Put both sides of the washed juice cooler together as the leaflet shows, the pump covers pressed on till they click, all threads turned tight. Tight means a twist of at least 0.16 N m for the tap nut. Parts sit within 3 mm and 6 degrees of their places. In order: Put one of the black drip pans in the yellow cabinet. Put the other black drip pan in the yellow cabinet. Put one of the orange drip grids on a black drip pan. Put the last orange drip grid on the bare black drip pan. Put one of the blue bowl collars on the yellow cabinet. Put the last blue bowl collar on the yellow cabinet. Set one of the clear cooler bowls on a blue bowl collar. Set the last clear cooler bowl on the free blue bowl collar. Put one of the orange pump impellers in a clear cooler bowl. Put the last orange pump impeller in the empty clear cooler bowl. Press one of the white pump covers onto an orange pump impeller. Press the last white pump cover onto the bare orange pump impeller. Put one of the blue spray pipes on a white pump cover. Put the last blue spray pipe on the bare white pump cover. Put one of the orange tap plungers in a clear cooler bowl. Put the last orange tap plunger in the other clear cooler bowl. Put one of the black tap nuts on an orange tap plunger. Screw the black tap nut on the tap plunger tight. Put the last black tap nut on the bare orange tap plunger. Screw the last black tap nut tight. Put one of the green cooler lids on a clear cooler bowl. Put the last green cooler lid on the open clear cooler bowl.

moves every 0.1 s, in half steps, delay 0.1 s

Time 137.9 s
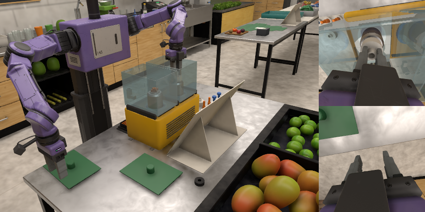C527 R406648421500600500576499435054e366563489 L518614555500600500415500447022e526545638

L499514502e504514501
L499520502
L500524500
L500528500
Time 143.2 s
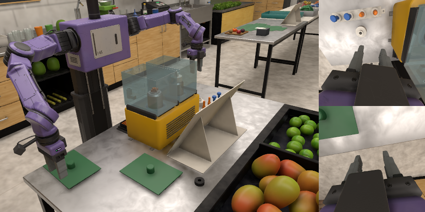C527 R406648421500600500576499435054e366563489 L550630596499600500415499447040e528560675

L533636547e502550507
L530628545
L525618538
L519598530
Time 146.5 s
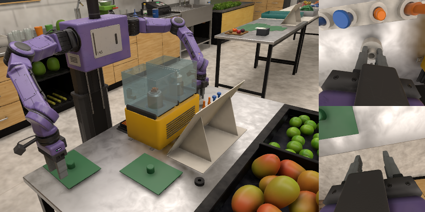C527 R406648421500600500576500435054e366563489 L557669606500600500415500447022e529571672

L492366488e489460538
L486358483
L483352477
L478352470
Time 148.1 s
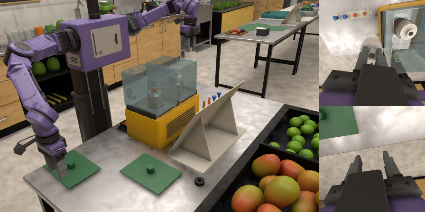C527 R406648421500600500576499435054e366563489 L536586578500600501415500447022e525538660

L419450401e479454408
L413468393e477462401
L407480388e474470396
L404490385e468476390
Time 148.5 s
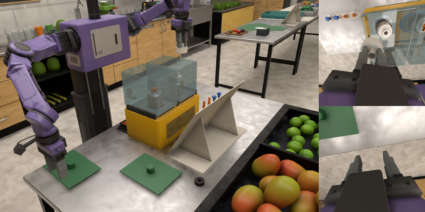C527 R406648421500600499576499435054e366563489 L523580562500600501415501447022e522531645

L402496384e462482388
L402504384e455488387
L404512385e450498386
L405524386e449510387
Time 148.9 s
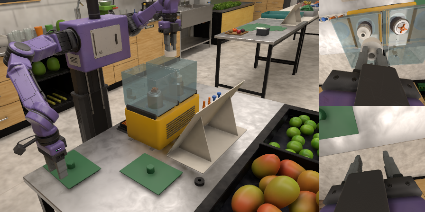C527 R406648421500600499576499435054e366563489 L508580544500600501415501447022e515529627

L413538390
L423558402
L439582418
L456598441e480548440
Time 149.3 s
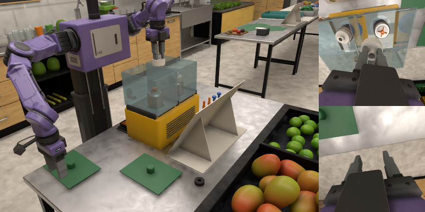C527 R406648421500600500576499435054e366563489 L494587528500600502415501447022e506532611

L473606461e496552459
L486598477e505548476
L494582489
L498558496
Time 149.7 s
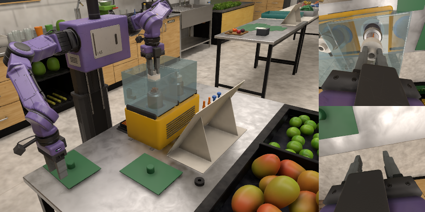C527 R406648421500600500576499435054e366563489 L491602523500600501415500447022e505540605

hold
hold
hold
L502502501
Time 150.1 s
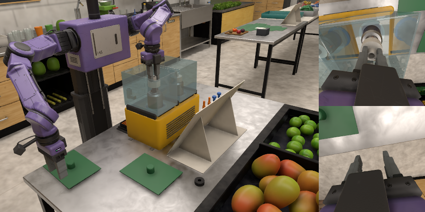C527 R406648421500600500576499435054e366563489 L490606523500600501415500447022e506541605

hold
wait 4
L500500500499500502500
L500504500
L500510500
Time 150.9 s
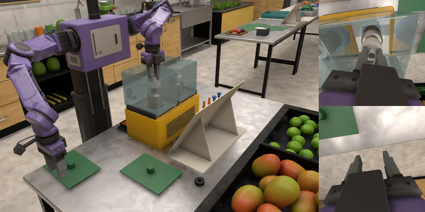C527 R406648421500600500576499435054e366563489 L491607523499600500415500447022e506542605

L502512501
L502514501
L502514501
L500514500
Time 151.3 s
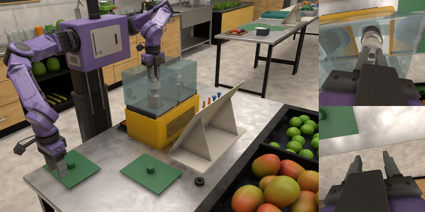C527 R406648421500600500576499435054e366563489 L491609523499600500415499447022e507542605

L499514502
L499514502
L499514502
L500514500
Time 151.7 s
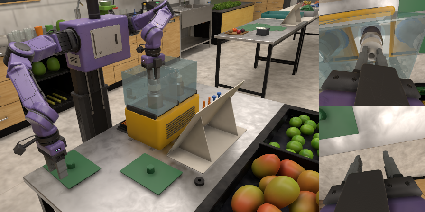C527 R406648421500600500576499435054e366563489 L491611523499600500415499447022e507543605

L500514500
L500514500
L500514500
L500514500
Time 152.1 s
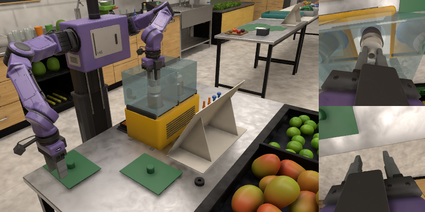C527 R406648421500600500576499435054e366563489 L491613523499600500415499447022e507544604

L500514500
L499514502e504512498
L500518503
L502522501
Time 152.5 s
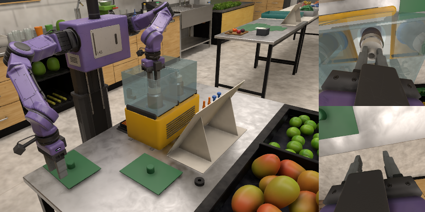C527 R406648421500600499576499435054e366563489 L491614523500600499415500447022e507545604

L502526501
L500530500
hold
hold
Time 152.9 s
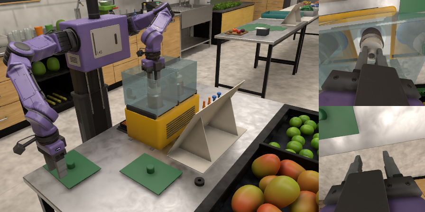C527 R406647422501600499576499435054e366563489 L491614523500600499415500447022e507545604

L501502498
hold
hold
hold
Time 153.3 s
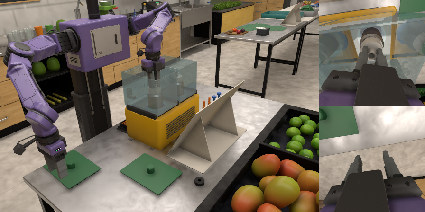C527 R406648421500600500576499435054e366563489 L491614523500600500415500447022e507545604

hold
hold
L499498502
L499494502
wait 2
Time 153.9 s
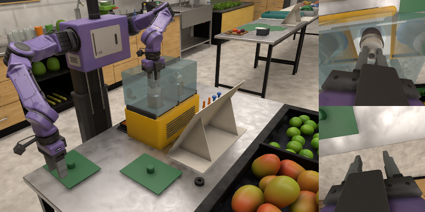C527 R406648421500600500576500435054e366563489 L491614523500600500415500447022e507544604

hold
L499498502500500500500
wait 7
L499498502500500500519
hold
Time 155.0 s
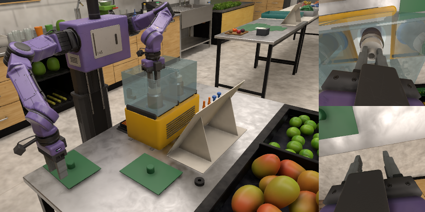C527 R406648421500600500576500435054e366563489 L491614523500600500415500448037e507544604

hold
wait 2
L502488501
L502468501502498501500
L500436500
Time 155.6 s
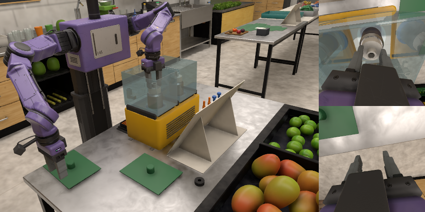C527 R406648421500600500576500435054e366563489 L490614523500600500415500448041e507544604

L500408500e488464508
L502394501e485458511
L505394504e487460512
L517406517e497464521
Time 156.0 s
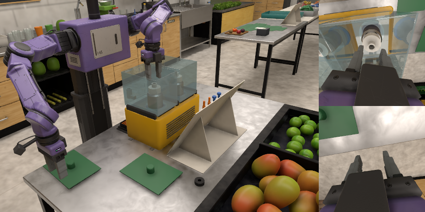C527 R406648421500600500576499435054e366563489 L491600523499600500415500447041e505538606

L532422533500502500500
L557440557
L580454579500504500500
L598466595500506500500e557486594
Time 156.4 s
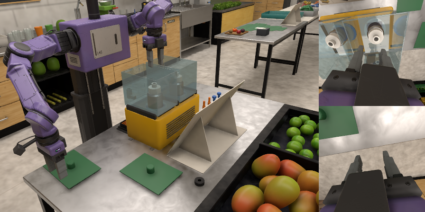C527 R406648421500600500576500435054e366563489 L496588528499600500415499447041e508532613

L606478604500508500500e561498600
L609490607502510501500e559508603
L610500608503512500500e553514604
L610508608503514500500e547522604
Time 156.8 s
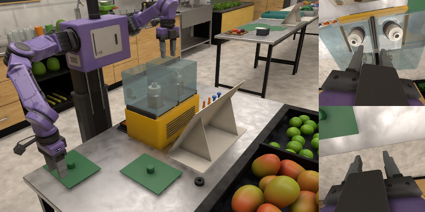C527 R406648421500600500576500435054e366563489 L512584543499600499413499451041e518533630

L609514610503514500500e542528602
L609522610501514498500e537534598
L609530607501512498500e531538596
L607542606501514498500e527544592
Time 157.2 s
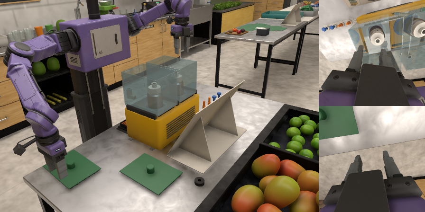C527 R406648421500600500576500435054e366563489 L530586560499600500409499458041e525537645

L605552601502512501500e522548582
L601566595502514501500e518554574
L595580589502512501500e515558566
L590594583501512498500
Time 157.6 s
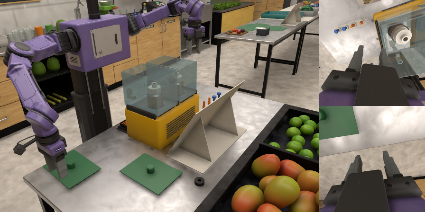C527 R406648421500600500576499435054e366563489 L546595575499600500407499464041e528545658

L585602579501512498500
L582606576501514498500
L579608574501514498500
L578612572501514498500e504556532
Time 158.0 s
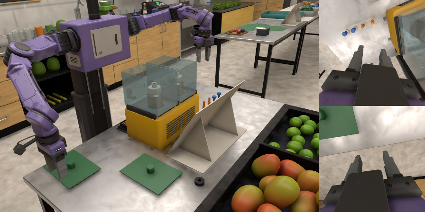C527 R406648421500600500576500435054e366563489 L560610587499600501404499471041e529554665

L576614571500512500500e502556528
L576614571500512500500
L577614569498512499500
L576616568500512497500
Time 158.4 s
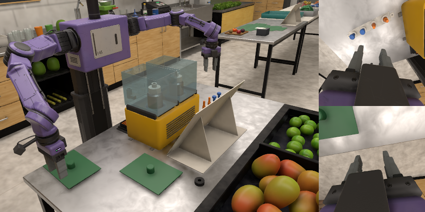C527 R406648421500600500576499435054e366563489 L572628598499600501403499478041e530562668

L573616566500510497500
L567612560
L558604552500504497500e504548483
L545588539
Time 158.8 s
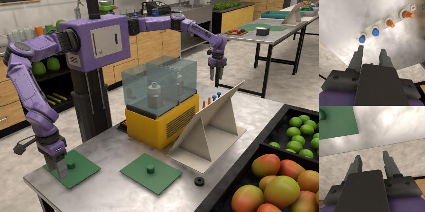C527 R406648421500600500576499435054e366563489 L583646607499600501402499483041e530569667

L530570526
L519548514
hold
hold
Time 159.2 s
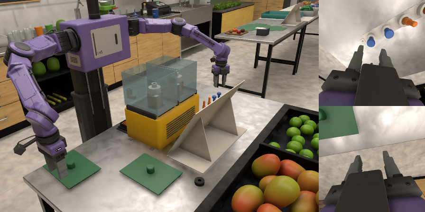C527 R406648421500600500576499435054e366563489 L588657612500600501401500483041e531573665

hold
L499500502500500500500
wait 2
L498506499
L498518499
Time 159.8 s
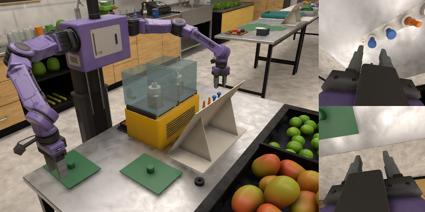C527 R406648421500600500576499435054e366563489 L589657612500600501401500483041e531574665

L498534499499502502500
L499548502
L500550500497502500500
L500548500
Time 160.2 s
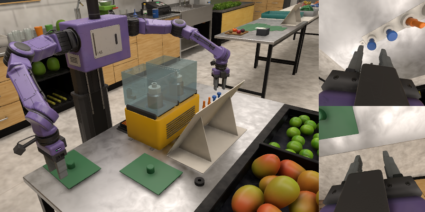C527 R406648421500600500576499435054e366563489 L588663612499600500401499484041e531576663

L500538500
L500532500
L500522500
hold
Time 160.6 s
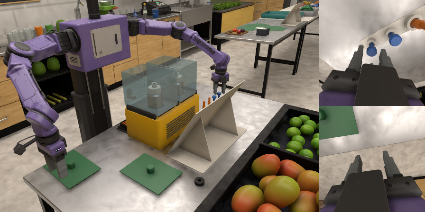C527 R406648421500600500576499435054e366563489 L588669612499600500401499484041e530579661

hold
hold
hold
L500500500500500500460
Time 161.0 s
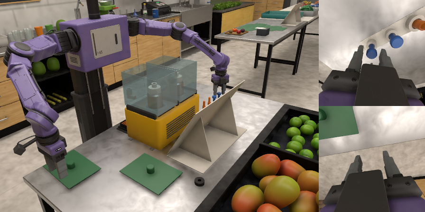C527 R406648421500600500576499435054e366563489 L588670612499600500401499484041e530579661

L500500500500500500460
L500500500500500500475
hold
L500498500
L500486500
L499472502
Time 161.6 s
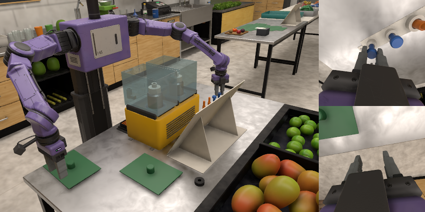C527 R406648421500600500576500435054e366563489 L588670612499600500401499484024e530579661

L497454500e500482521
L494436495e499474526
L482414484e498466533
L470394471
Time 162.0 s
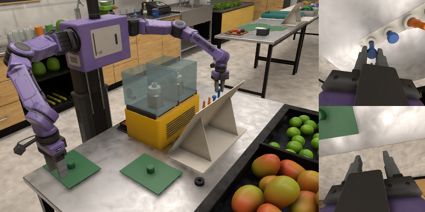C527 R406648421500600500576500435054e366563489 L588661611500600500401500484024e530575665

L453382459
L442376450
L435376447
L432376444e498456509
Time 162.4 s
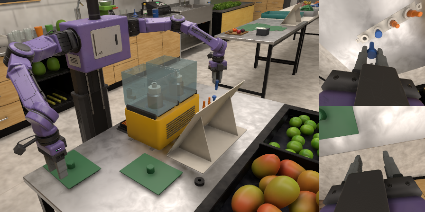C527 R406648421500600500576500435054e366564489 L580642604500600499401500484024e530567669

L428378443e499458502
L429378441e498458496
L426378439e498456490
L426380439
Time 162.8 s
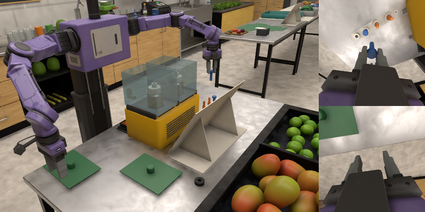C527 R406648421500600500576499435054e366563489 L569624596500600499401500484024e529560670

L423380439
L423380439
L423382436
L423384436e494442455
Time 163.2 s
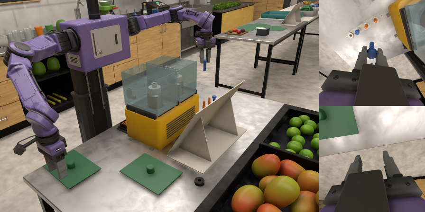C527 R406648421500600500576500435054e366563489 L557605586500600499401500484024e529552666

L421384435e492442448
L419388435
L414396431
L410410427
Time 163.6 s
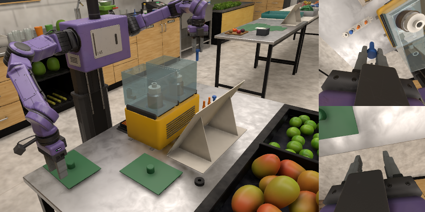C527 R406648421500600500576500435054e366563489 L545587576500600500401500484024e527542658

L407438425e481450433
L406472422e484466433
L408512423e491486434
L412546427e495502435
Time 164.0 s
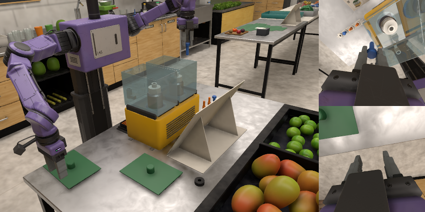C527 R406648421500600500576499435054e366563489 L530580565500600500401500484024e524536648

L424570437e500516445
L441580452e504524456
L462574470e506526471
L480560483e509524484
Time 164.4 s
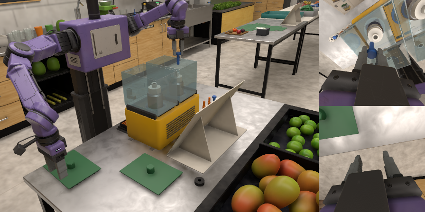C527 R406648421500600500576500435054e366563489 L519591556500600500401500484024e524538640

L491538492
L497520497
hold
hold
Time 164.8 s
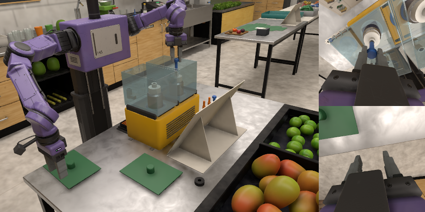C527 R406648421500600500576499435054e366563489 L518596555499600500401499484024e525540639

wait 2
L500500503
L500502503
L500506503
L499510502
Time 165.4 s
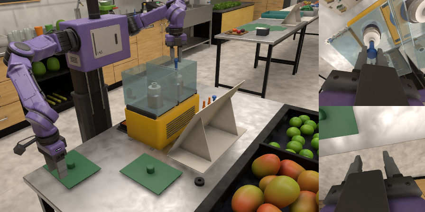C527 R406648421500600500576500435054e366563489 L518597555499600500401499484024e525540639

L499512502
L499514502
L500514500
L500514500
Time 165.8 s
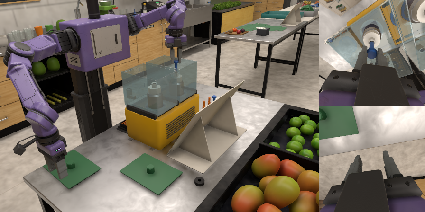C527 R406648421500600500576499435054e366563489 L518598555500600500401500484024e525541639

L500514500
L500514500
L500516500
L500514500
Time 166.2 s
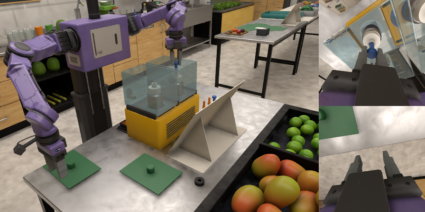C527 R406648421500600500576499435054e366563489 L518601555499600500401499484024e526542639

L500514500
L499512502
L499510502
hold
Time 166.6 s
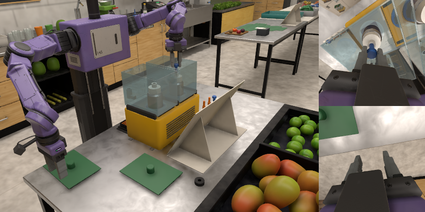C527 R406648421500600500576499435054e366563489 L518603555499600500401499484024e526543639

hold
L502504501502500501518
hold
hold
